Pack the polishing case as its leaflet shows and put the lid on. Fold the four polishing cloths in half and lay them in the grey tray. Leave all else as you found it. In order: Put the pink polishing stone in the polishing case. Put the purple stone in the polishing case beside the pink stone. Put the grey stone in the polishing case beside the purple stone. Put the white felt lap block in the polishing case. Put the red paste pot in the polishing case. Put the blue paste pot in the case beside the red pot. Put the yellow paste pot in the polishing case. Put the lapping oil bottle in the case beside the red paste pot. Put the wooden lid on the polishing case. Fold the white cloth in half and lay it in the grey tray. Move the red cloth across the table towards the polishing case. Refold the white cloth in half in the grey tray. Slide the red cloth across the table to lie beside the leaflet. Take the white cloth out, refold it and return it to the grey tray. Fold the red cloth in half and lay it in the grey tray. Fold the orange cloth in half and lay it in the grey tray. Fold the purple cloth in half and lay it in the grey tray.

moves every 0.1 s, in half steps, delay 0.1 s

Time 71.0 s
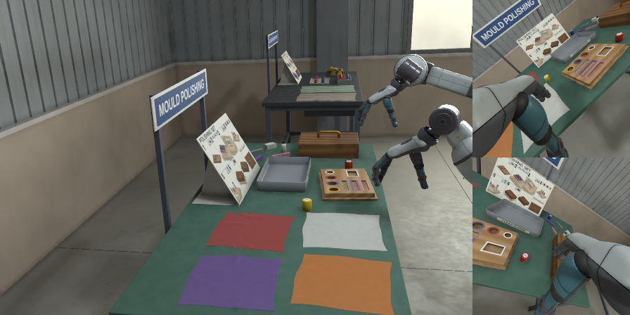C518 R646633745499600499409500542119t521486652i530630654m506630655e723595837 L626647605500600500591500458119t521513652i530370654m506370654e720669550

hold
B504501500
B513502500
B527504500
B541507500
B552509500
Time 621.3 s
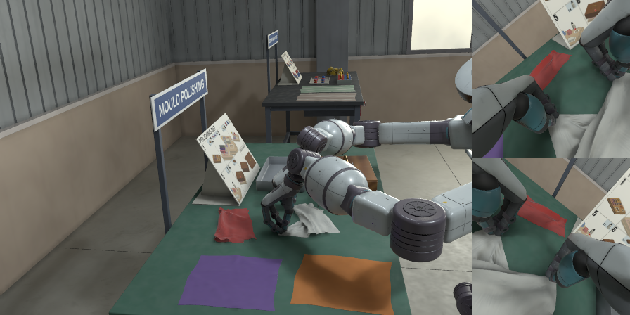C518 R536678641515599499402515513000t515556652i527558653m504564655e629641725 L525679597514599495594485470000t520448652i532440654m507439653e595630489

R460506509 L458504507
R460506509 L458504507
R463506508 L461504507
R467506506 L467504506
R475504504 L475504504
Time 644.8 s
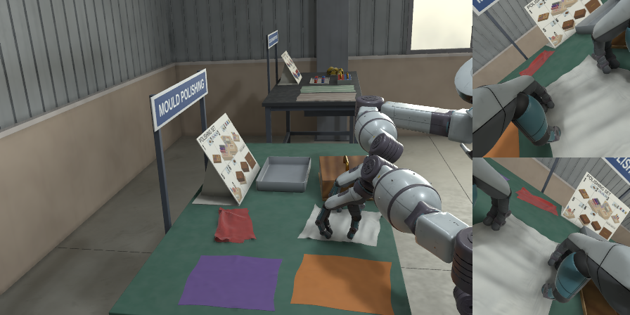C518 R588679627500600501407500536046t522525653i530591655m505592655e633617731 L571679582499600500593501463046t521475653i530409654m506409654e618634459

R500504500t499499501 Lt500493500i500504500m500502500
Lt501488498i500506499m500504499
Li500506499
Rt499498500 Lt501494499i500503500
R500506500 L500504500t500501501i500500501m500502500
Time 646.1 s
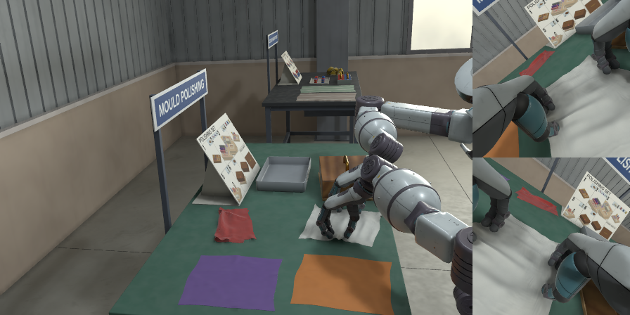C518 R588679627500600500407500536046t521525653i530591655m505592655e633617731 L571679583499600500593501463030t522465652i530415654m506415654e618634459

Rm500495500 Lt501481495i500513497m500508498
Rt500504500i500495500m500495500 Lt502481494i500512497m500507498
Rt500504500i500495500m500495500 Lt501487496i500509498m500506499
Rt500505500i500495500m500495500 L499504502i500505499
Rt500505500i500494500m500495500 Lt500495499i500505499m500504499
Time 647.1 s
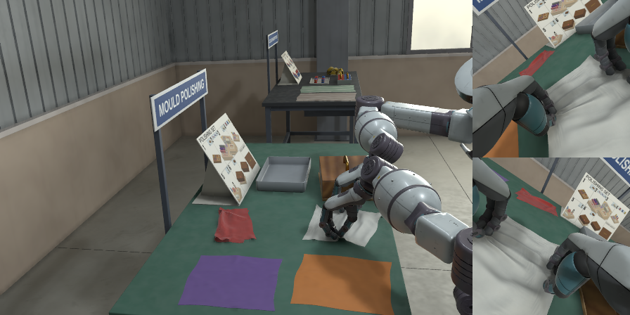C518 R588678627499600501407499536021t521535654i530578655m505575655e633617731 L571679583499600500593501463000t523446648i530430652m506429652e618635459

Rt500506500i500493500m500494500
R499506502t500506500i500494500m500494500 Li500510497
Rt500508499i500493499m500494499 Lt501491497m501503499
Rt500509499i500493500m500494500 Lt501490497
Rt500510499i500494500m500495500 Li500511496
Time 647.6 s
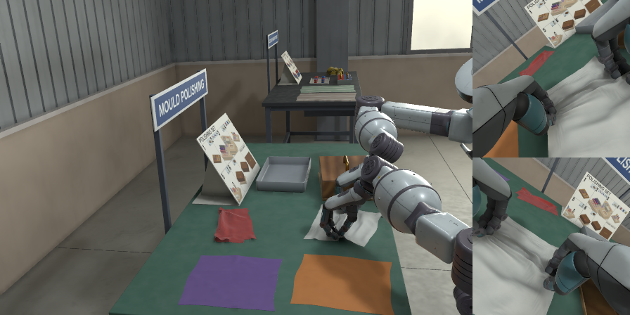C518 R588678627500600500407500536007t521538654i530566655m505566654e633617731 L571679583499600500593501463000t523445649i530430653m506431652e618635459

R496504502t500510499i500495499m500496500 Lm500503499
Rt500510499 Lt501489496m500504499
R497506500 L498506499
Rt501514496i499494498m501496499 Li499512496
R499506502t502524492i499488495m501494497
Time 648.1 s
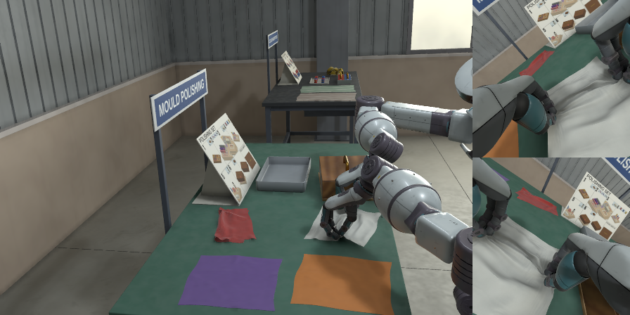C518 R588678627500600500407500536000t521543655i530561654m505561655e633617731 L571679583499600500593501463000t523445649i530430653m506432653e618635459

Rt503530489i499483493m501492496
Li500512496m500504499
Lt501488495
Li500512495
Lt501487495i500513495m500504498
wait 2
R499502502 L500504500m500504498
R499498502 L500500500
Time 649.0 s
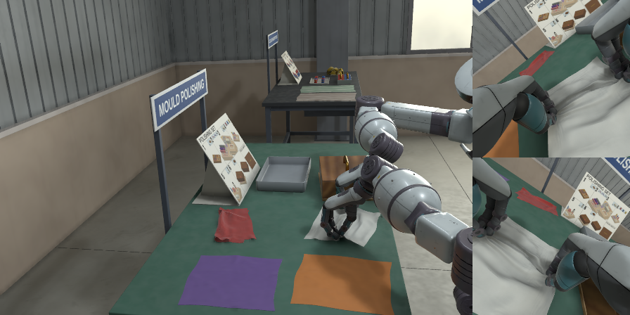C518 R588678627500600500407500536000t519544654i526561654m506557653e633617731 L571679583499600500593501463000t524445650i531431654m506433653e618634459

R497492500 L500494500500498497500
R497486500 L502488501
R498482499 L500482503t501487495
R498478499 L500480503
R498476499499502502500 L499476502
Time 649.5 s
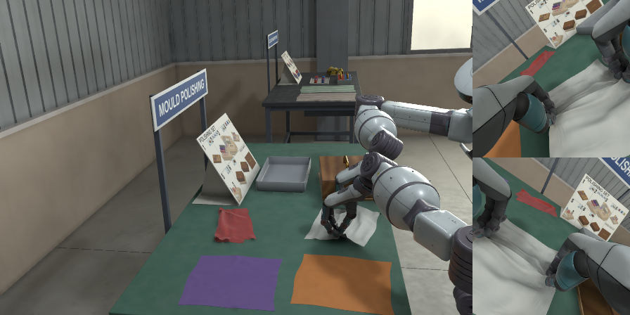C518 R588676627500600501407499536000t519544654i526561654m506557653e633616731 L571676583500600500593500464000t522444650i531433653m506434653e618634460

R498476499 L500476500
R500480500500500500500 L500476500t502487495
R500478500 L500478500
R498478499e502480501 L500476500
R497476500 L500476500m501504499
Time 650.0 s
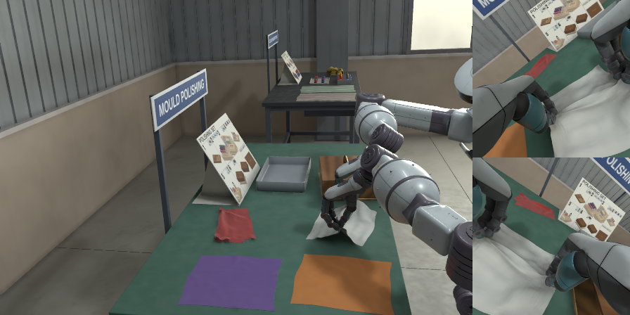C518 R588670627499600500407499536000t519544654i526561654m506557653e633613731 L571670583500600500593500464000t522444650i531432653m506434653e617632460

R500480500 L500478500
R500482500 L500484500
R500488500 L500486500i498512496
R499492502 L500490500m500504498
R500496500 Li499513495m500505498
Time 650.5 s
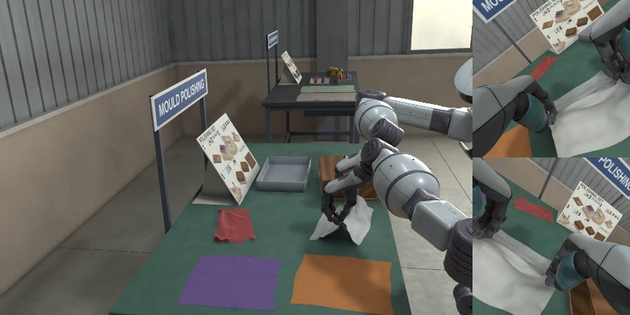C518 R587665627499600500407499536000t519544654i526561654m506557653e633610731 L571666583500600500593500464000t522444650i530432654m506434653e616630461

Lt502486495
hold
Lt502485494i499513495
Lm500505498
hold
hold
Li499514494m501506497
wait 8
R499494502 L500494500
R499490502 L500490500
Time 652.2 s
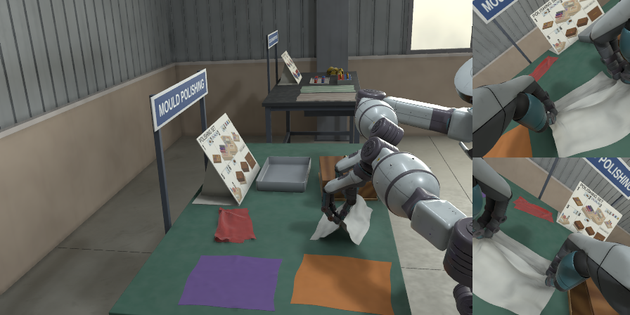C518 R587665627499600500407499536000t519544654i526561654m506557653e633610731 L571665583500600500593500464000t522444651i531433654m506434654e616630461

R499482502 L499482502
R499478502 L499478502500498500500e495486504
R497470500500498500500 L499470502e494482505
R496466502 L499466502500498500500e494480505
R495458504500498500500 L498460503500498500500
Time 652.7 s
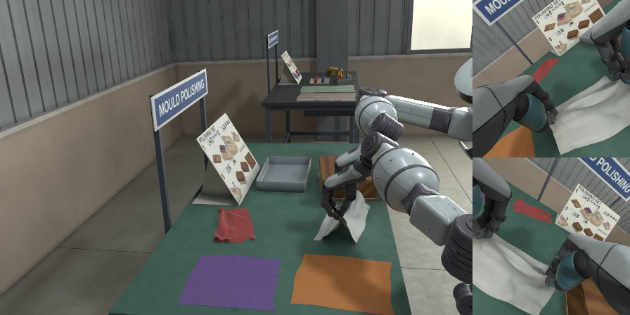C518 R587660627499600500407499536000t519544654i526561654m506557653e634607731 L571661583500600500594500465000t522444651i531433654m506434654e615627462

R491452506500498500500 L494454505
R486450510500496500500 L490448510500496500500
R481448513500496500500 L485446511
R473446518500496500500e518470510 L480446515500496500500
R469448520500496500500e519470511 L475446519500496500500e474472530
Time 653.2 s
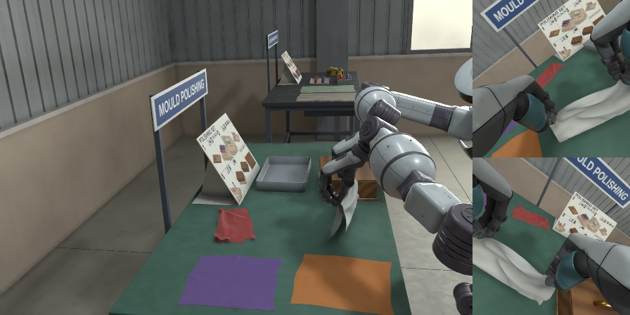C518 R584649629499600500406499533000t519544654i526561654m506557653e636602733 L569649585500600500594500467000t522444651i531433654m506434654e612623465

R464452524500496500500 L470450523500494500500
R462456527499494502500 L466454528499494502500
R460464533 L466464535499494502500
R458470539500496500500 L464470541
R457480543500494500500 L462480547500496500500
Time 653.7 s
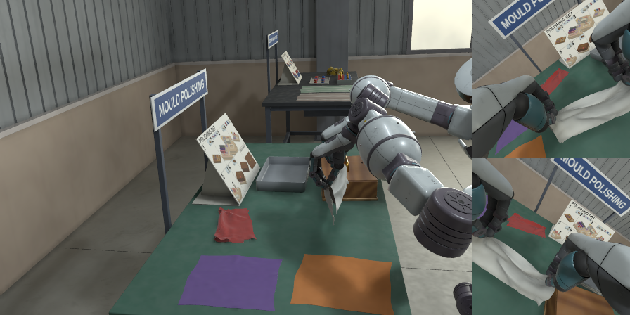C518 R575637635499600500404499529000t519544654i526561654m506557653e641598736 L562637591500600500596500472000t522444651i531433654m506434654e604617474

R458488546e524502522 L461488549500494500500
R460494550499496502500 L463494550
R460496550499496502500 L464496551500496503500
R462498551499496502500 L468498553500496503500e472492551
R462500551502496501500 L471500555500496500500e472488554
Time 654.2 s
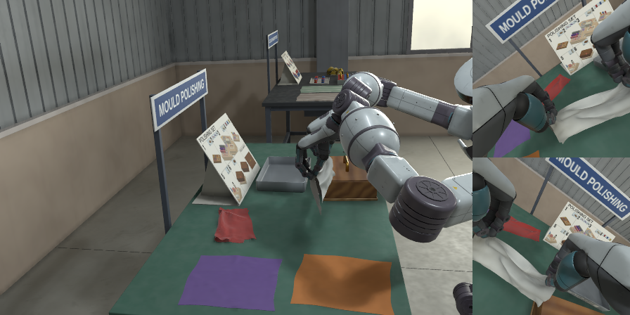C518 R565634647499600500403499526000t519544654i526561654m506557653e646599741 L553634603500600500597500475000t522444651i531433654m506434654e595616488

R468500553502496501500 L476500559500496500500
R474500558500496500500 L485500560
R484498562 L494498561500498503500
R493498566e538510529 L502498563
R504500564e546504532 L510500563
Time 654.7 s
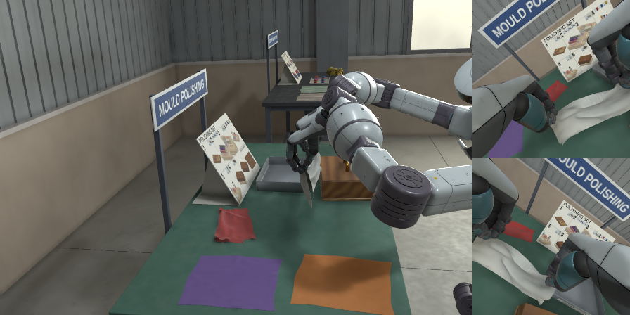C518 R557633661499600501403499522000t519544654i526561654m506557653e652603746 L547634617500600500598500478000t522444651i531433654m506434654e588614502

R510500558 L512500560
R510502539 L508502537e490494532
Le498494510
L500500497
hold
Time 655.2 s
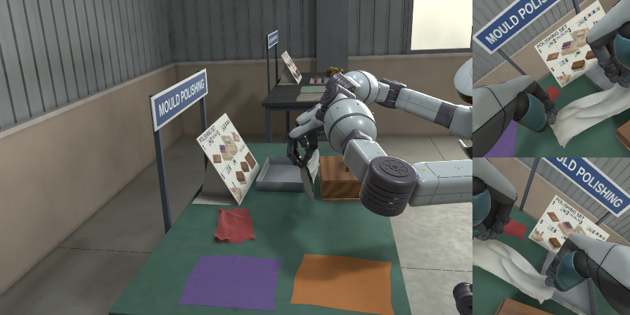C518 R559634673499600500403499522000t519544654i526561654m506557653e660604752 L549634629500600500598500478000t522444651i531433654m506434654e585612512

hold
R506500526 L504500525
R511500551 L512500550
R515500566 L515502566
R515502566 L516502565e488486560
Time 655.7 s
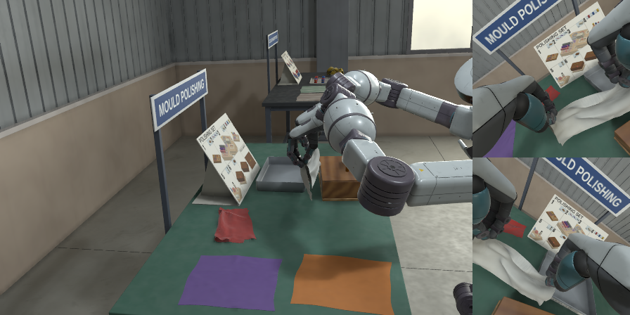C518 R559633676499600501403499522000t519544654i526561654m506557653e663605754 L550634633500600500598500478000t522444651i531433654m506434654e584612516

R514500564 L515502562
R514500561 L515500559
R514500561e548504522 L514500561
R514502564 L512500562
R514502564 L514500564
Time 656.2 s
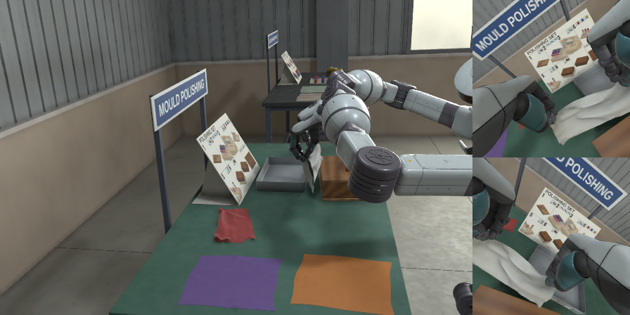C518 R563634692499600500403499522000t519544654i526561654m506557653e675608760 L553634648500600500598500478000t522444651i531433654m506434654e581610531

R515502562 L515500562
R514502564 L515500562e498492559
R514500564 L514500561e500486556
R514500564 L514500561
R514500564 L514502561
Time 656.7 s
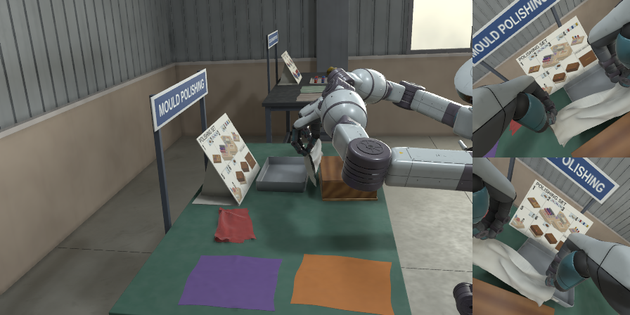C518 R567634708499600501403499522000t519544654i526561654m506557653e686610765 L557634664500600500598500478000t522444651i531433654m506434654e580608546

R514502564 L515502562
R514502561e540506509 L515502562
R515504562e540504509 L515504559
R515504562e540504509 L515506559
R516510560e540508509 L516512558
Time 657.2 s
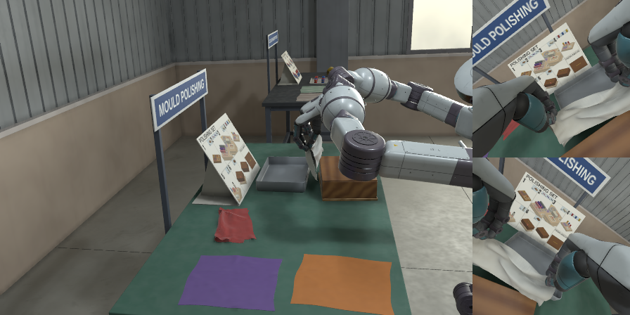C518 R570634724499600501403499522000t519544654i526561654m506557653e696612768 L561635679500600500598500478000t522444651i531433654m506434654e581607561

R515516555 L517518556
R516526548 L517526546
R512532538 L512532535
R508536523 L507534522e502514518
R505534511500498500500 L504534512e500514507
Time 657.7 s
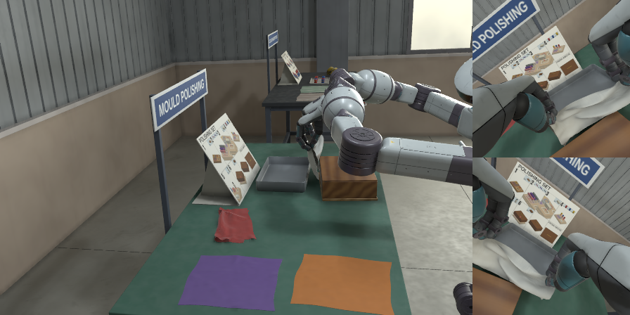C518 R574639737499600501403499523000t519544654i526561654m506557653e705615769 L564640692500600500598500478000t522444651i531433654m506434654e583609573

R502532504 L502530504e499512502
R502526501 L502526501e498514499
R502520501 L501520498e498512499
R500514500 L501514498e498510499
L500506500e500502497
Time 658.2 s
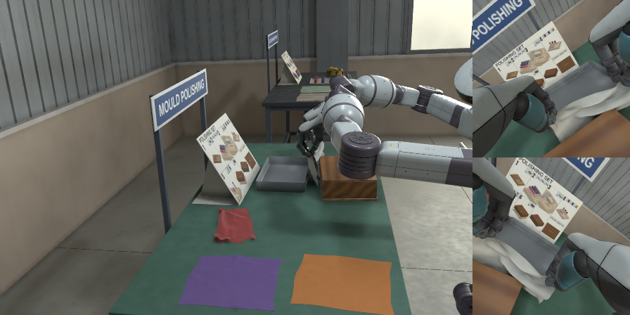C518 R575647739499600501402499522000t519544654i526561654m506557653e708617770 L565647693500600500598500478000t522444651i531433654m506434654e583612574

R501504498
hold
hold
hold
hold
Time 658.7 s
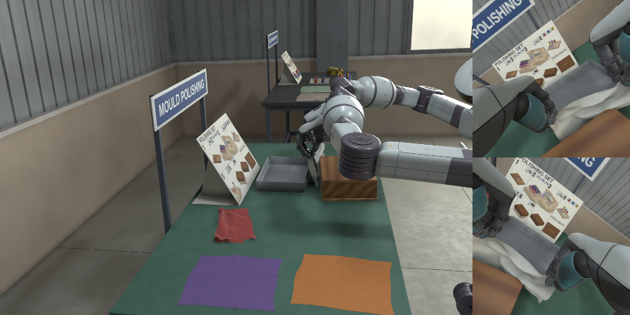C518 R575648739499600501402498522000t519544654i526561654m506557653e708618770 L565648693499600500598500478000t522444651i531433654m506434654e583613574

hold
hold
hold
R494502501 L497502500
R490502503 L492504501
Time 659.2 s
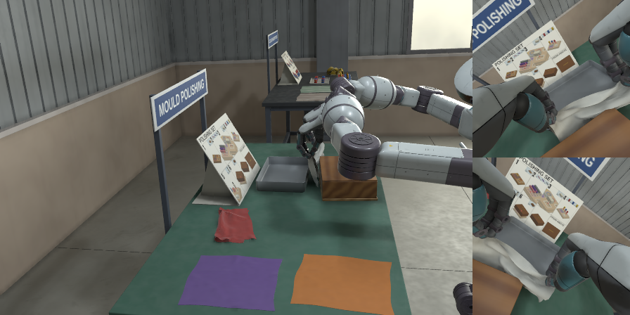C518 R575648739499600501402499522000t519544654i526561654m506557653e708618770 L565648693499600500598500478000t522444651i531433654m506434654e583612574

R485506504 L483506503
R479506505 L478506504
R474510506 L474508506
R471510507 L471510507
R471512507 L471514507
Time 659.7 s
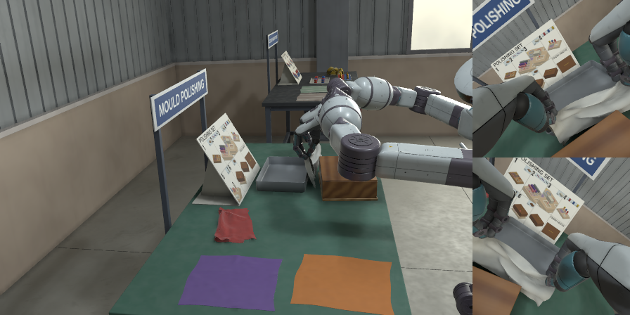C518 R571649740499600501402499522000t519544654i526561654m506557653e705618769 L561649694500600500598500478000t522444651i531433654m506434654e583614574

R471512507 L471514507
R473514508 L472514505
R471516507e479496495 L472514505e500502503
R471516507 L472516505
R471516507 L471516507
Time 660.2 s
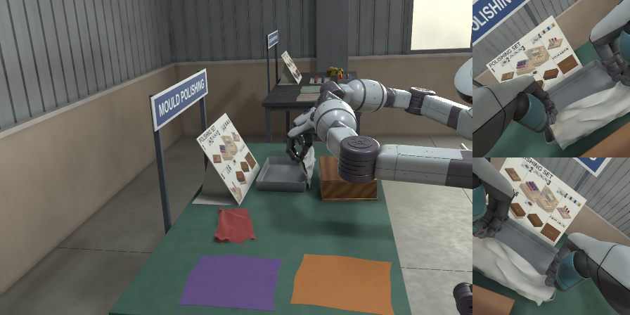C518 R563652741499600500402499522000t519544654i526561654m506557653e699618769 L554652696500600500598500478000t522444651i531433654m506434654e583615575

R474518506 L472518505
R474518506 L472518505
R474518506 L474518506
R474516506 L474518506
R474518506 L474518506
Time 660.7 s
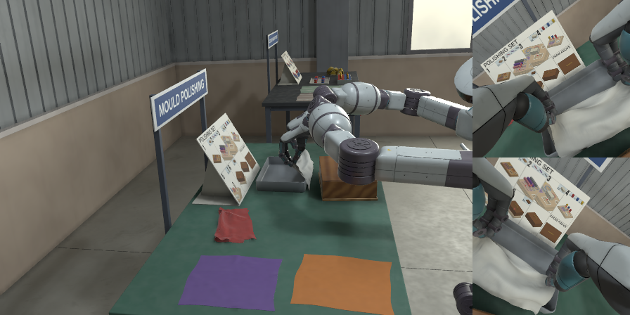C518 R557657743499600501402499522000t519544654i526561654m506557653e694619767 L547657697500600500598500478000t522444651i531433654m506434654e583618577

R474520506 L474520506
R475522504 L475522507
R475522504 L477522506e501506506
R477522506 L477522506e501504506
R477522506e482500495 L478522504
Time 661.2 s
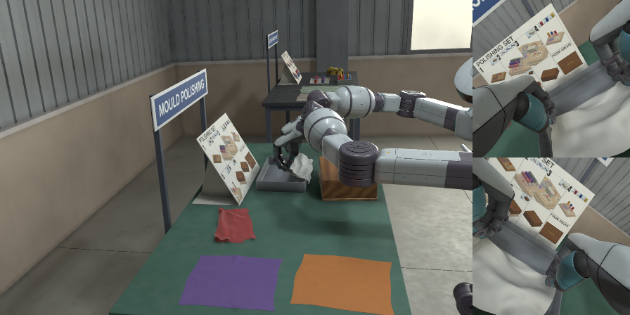C518 R550662744499600500402499522000t519544654i526561654m506557653e688620766 L540662699500600500598500478000t522444651i531433654m506434654e583620579

R479522505 L478524504
R478524504 L478524504
R479526505 L478524504
R479526505 L479526505
R481526506 L481526506
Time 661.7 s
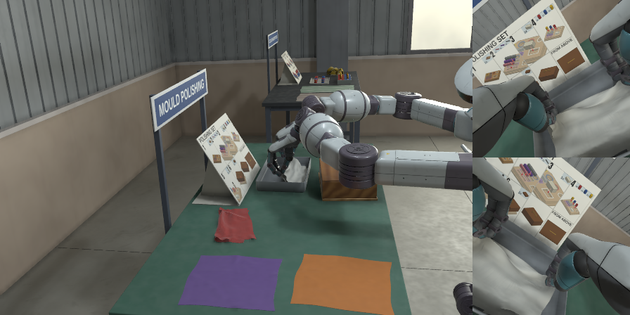C518 R544667746499600501402499522000t519544654i526561654m506557653e684621765 L535668700500600500598500478000t522444651i531433654m506434654e584623581

R481524503 L482526505
R482522502 L483522503
R486520502 L484520501
R490516503 L489514502
R493510503 L492512501
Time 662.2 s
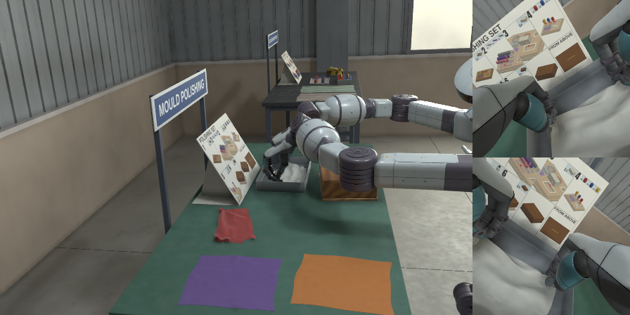C518 R540673747499600501402499522000t519544654i526561654m506557653e680624763 L530673701500600500598500478000t522444651i531433654m506434654e585626583

R494504501
hold
hold
L500500500t502485494
hold
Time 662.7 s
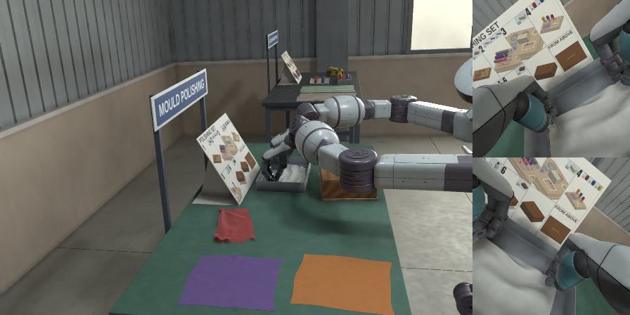C518 R539675747499600501402499522000t519544654i526561654m506557653e679624763 L529675701500600500598500478000t521444650i531433654m506438652e585627583

Lm500502499
hold
hold
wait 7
R503498500 L503498500
R506496499 L506494499
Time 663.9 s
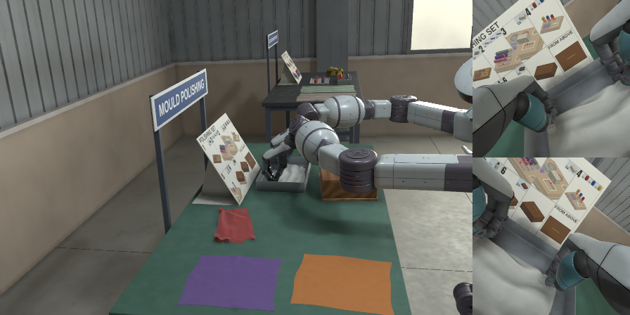C518 R539675747499600501402498522000t519544654i526561654m506557653e679624763 L529675701500600500598500478000t521443650i531433654m506438652e585627583

R506496499 L506494499
hold
hold
R500500500 L500500500
R500500500 L500500500
hold
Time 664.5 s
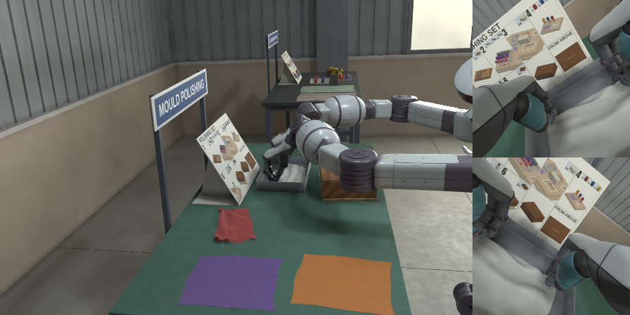C518 R540674747499600501402499522000t519544654i526561654m506557653e680624763 L530674701500600500598500478000t521443650i531433654m506438652e585627583

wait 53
Lt502493497i499508497m500498500
Lt501509501i499496500m500489502
Lt500521502i500487500m500483502
Lt500521503i500486501
Li500490501m500490501
hold
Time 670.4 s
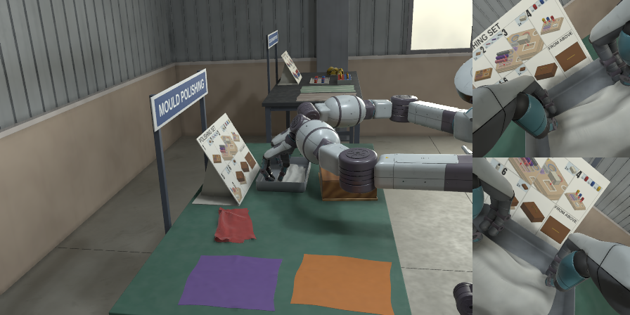C518 R540674747499600501402498522000t519544654i526561654m506557653e680624763 L530674701500600500598500478018t521461652i531422654m506422654e585627583

Lt500502500
hold
hold
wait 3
L498494499
L497486498
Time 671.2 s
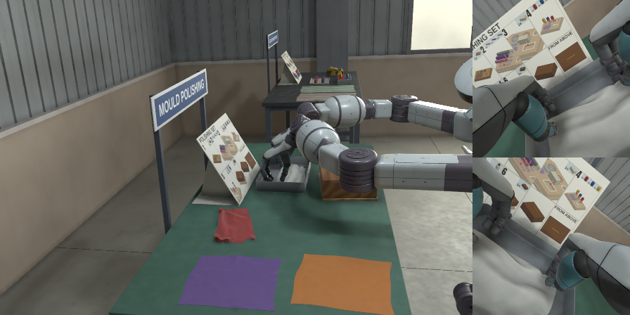C518 R540674747499600501402498522000t519544654i526561654m506557653e680624763 L530674701500600500598500478028t521466653i530418655m506417655e585627583

L492478497
L492474497
L494480498
hold
hold
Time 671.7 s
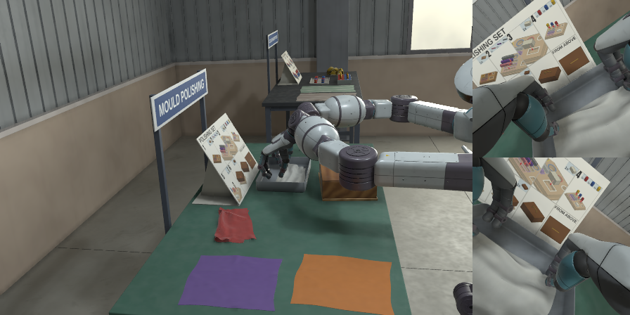C518 R540674747499600501402498522000t519544654i526561654m506557653e680624763 L529669700500600500598500478028t521466653i530418655m506417655e585625583

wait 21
L500504500
L500510500
L500516500
L499520502
L499522502
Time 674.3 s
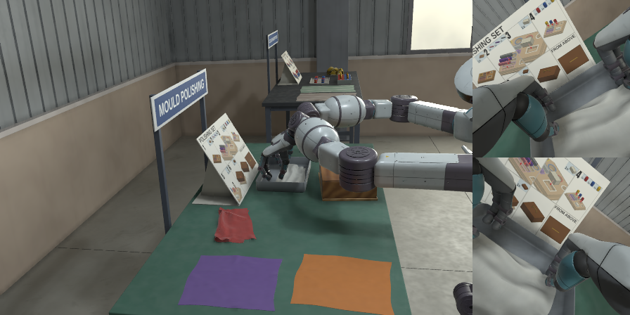C518 R540674747499600501402498522000t519544654i526561654m506558653e680624763 L529672700500600500598500478028t521466653i530418655m506417655e585626583

L500522500
L500518500
L500514500
hold
hold
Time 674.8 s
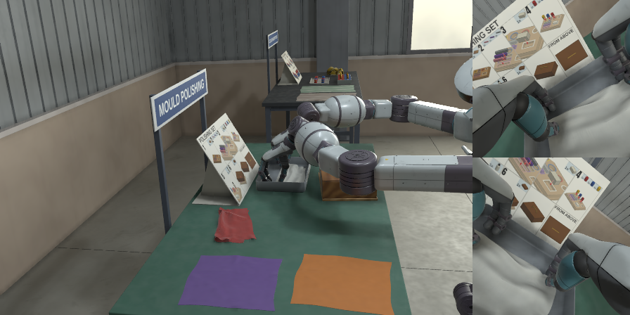C518 R540674747499600501402498522000t519544654i526561654m506558653e680624763 L528676701500600500598500478028t521466653i530418655m506417655e585629583

L500500500
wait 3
L500504500
L500506500
L500508500
L500506500
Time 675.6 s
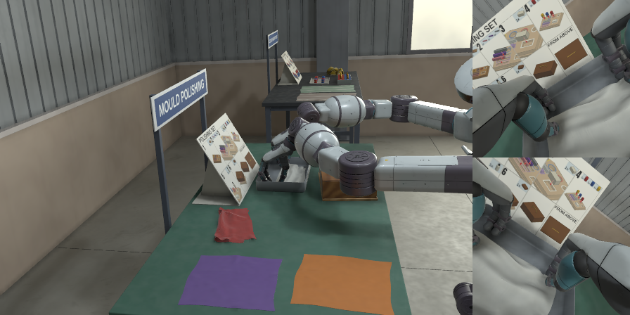C518 R540674747499600501402498522000t519544654i526561654m506558653e680624763 L528677701500600500598500478028t521466653i530418655m506417655e585629583

L500506500
L500506500
hold
L500508500i499499500
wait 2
Lt501501501
hold
Lt501502501
L499508502
Lt500499500i500502500m500502500
